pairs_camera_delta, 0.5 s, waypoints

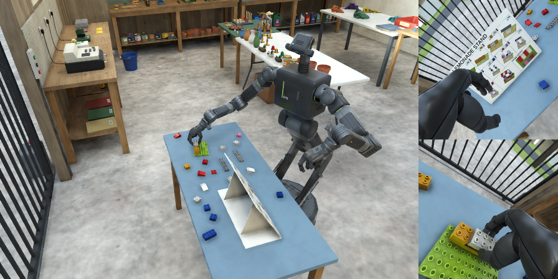R -94 24 2125, 0 84 54, -100 5 -8, 25, tips 15 26 124, 23 66 126, 6 66 125, -10 42 56, -22 42 51. L 475 137 1472, 3 83 56, 100 -5 2, 47, tips 15 -15 124, 24 -78 125, 7 -77 125, -10 -40 66, -21 -39 59. Base. Camera 1260, -3 -83 -56

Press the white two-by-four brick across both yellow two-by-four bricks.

R: position x=+1 y=+8 z=+4 grip=-15 thumb thumb_x=+4 thumb_y=+32 thumb_z=-13 index index_x=-3 index_y=-18 index_z=-6 middle middle_x=-1 middle_y=-16 middle_z=-6 ring ring_x=+0 ring_y=+0 ring_z=+0 little little_x=+0 little_y=+0 little_z=+0 | L: position x=+0 y=+0 z=+0 rotation rx=+0.0 ry=+0.0 rz=+0.0 grip=+1 thumb thumb_x=+0 thumb_y=+0 thumb_z=+0 index index_x=+0 index_y=+0 index_z=+0 middle middle_x=+0 middle_y=+0 middle_z=+0 little little_x=+0 little_y=+0 little_z=+0 | base forward=+0 left=+0 turn_left=+0.0
